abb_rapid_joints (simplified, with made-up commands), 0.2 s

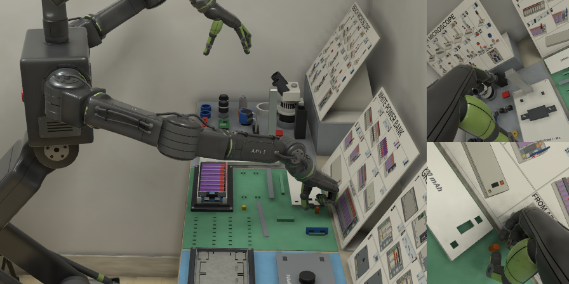R joints 84 41 -103 59 91 -36 6, 663 -310 795, 0 0 -100, 97 24 0, 8, tips 17 30 106, 18 64 108, 6 43 74, -10 41 66, -22 39 59. L joints 113 28 -80 101 79 -95 71, 490 68 1117, 0 0 -100, -100 0 0, 96, tips 15 12 123, 21 -106 124, 4 -106 125, -13 -107 122, -28 -104 102. Torso joints 352. Base. Camera 112 -1842 1743, 16 89 -43, 98 -17 1
T_ROB_R: MoveAbsJ [83.8,41.3,-103.3,59.0,91.1,-35.6,5.9], v10, fine, tool0;
T_ROB_R: g_MoveTo 8.5;
T_ROB_R: Set_thumb [17.2,30.0,106.2];
T_ROB_R: Set_index [17.9,63.9,107.6];
T_ROB_R: Set_middle [5.8,43.1,73.7];
T_ROB_R: Set_ring [-9.8,40.5,65.8];
T_ROB_R: Set_little [-21.6,39.0,59.3];
T_ROB_L: MoveAbsJ [113.2,28.3,-80.4,100.6,78.5,-95.1,70.8], v10, fine, tool0;
T_ROB_L: g_MoveTo 96.0;
T_ROB_L: Set_thumb [15.1,12.0,123.1];
T_ROB_L: Set_index [21.1,-105.7,124.2];
T_ROB_L: Set_middle [4.0,-106.2,125.3];
T_ROB_L: Set_ring [-12.5,-106.9,121.5];
T_ROB_L: Set_little [-28.1,-104.4,102.2];
Set_torso [351.8];
Set_base [0.0,0.0,0.0];

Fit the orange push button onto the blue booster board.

T_ROB_R: MoveAbsJ [84.9,41.0,-106.2,58.9,93.0,-34.1,5.8], v60, fine, tool0;
T_ROB_R: g_MoveTo 8.6;
T_ROB_R: Set_thumb [17.3,30.5,106.0];
T_ROB_R: Set_index [17.8,64.0,107.7];
T_ROB_R: Set_middle [5.7,43.1,73.9];
T_ROB_R: Set_ring [-9.8,39.8,66.1];
T_ROB_R: Set_little [-21.4,38.9,59.3];
Set_base [0.0,0.1,0.0];
